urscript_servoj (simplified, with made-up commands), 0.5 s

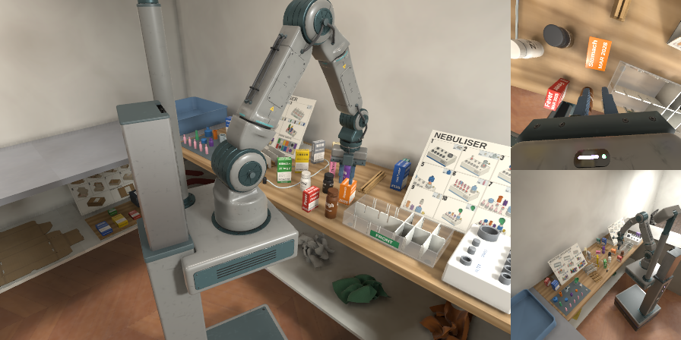R joints -7 27 2 122 -2 31 -35, 477 58 924, 0 0 -100, 70 -71 0, 22. Torso joints 555. Base. Camera -185 -644 1450, 37 81 -46, 91 -42 -2
servoj([-0.1154, 0.4720, 0.0281, 2.1246, -0.0314, 0.5431, -0.6106])
rq_move(204)
set_torso([0.555])
set_base([0.000, 0.000, 0.0000])

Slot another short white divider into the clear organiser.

servoj([-0.3418, 0.4676, 0.1091, 2.0782, -0.0890, 0.6013, -0.5121])
